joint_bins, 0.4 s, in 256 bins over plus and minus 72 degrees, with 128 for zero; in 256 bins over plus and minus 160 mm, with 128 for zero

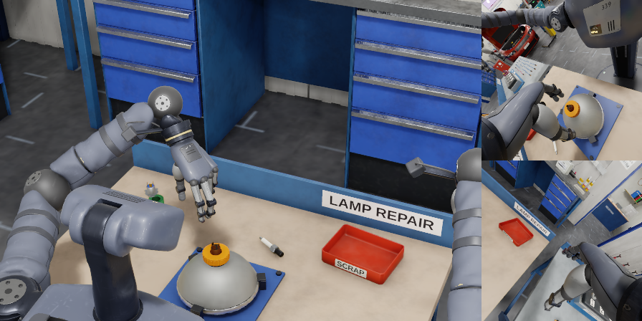R joints 7 110 21 90 108 -80 7, 451 -499 320, 0 0 -100, 100 0 0, 96, tips 15 -12 123, 21 106 124, 4 106 125, -13 107 122, -28 104 102. L joints 93 23 -61 79 122 -102 -56, 478 49 228, 0 0 -100, 57 82 0, 73, tips 15 -4 125, 24 -93 126, 6 -91 125, -10 -40 65, -21 -39 58. Torso joints 546. Camera -762 -521 1251, 78 29 -56, 33 -94 -3

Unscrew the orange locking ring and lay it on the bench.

127 129 129 127 129 128 128 255 128 128 128 128 128 128 128 128 128 128 128 128 128 128 128 139 113 106 110 145 114 81 189 128 126 127 128 129 128 128 129 128 128 128 128 128 128 128 125
